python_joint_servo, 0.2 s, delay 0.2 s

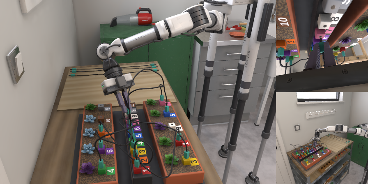R joints -43 106 120 66 97 90 60, 832 311 111, -12 63 -77, -98 -18 1, 11. Torso joints 678. Base. Camera 1076 1047 609, -32 -81 -48, -93 37 -1
arm.servo_j([-0.759, 1.859, 2.099, 1.154, 1.697, 1.568, 1.053])
arm.gripper.move(0.011)
torso.move(0.678)
base.move(0.000, 0.000, 0.000)

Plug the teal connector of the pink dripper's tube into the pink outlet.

arm.servo_j([-0.752, 1.807, 2.113, 1.128, 1.712, 1.531, 1.047])
arm.gripper.move(0.000)
